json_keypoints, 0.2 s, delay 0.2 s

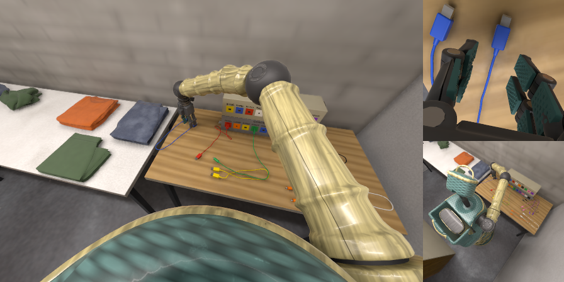R 766 364 57, 7 -4 -100, -43 -90 1, 48. Base. Camera 125 23 701, 62 19 -76, 30 -96 0
{"arm": {"points": [758.4, 369.3, 176.8, 781.3, 395.1, 56.9, 751.7, 333.6, 57.5]}, "base": [0.0, 0.0, 0.000]}

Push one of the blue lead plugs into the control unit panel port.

{"arm": {"points": [757.9, 367.5, 170.1, 777.6, 384.8, 50.5, 756.8, 341.3, 50.5]}, "base": [0.1, 0.0, 0.000]}
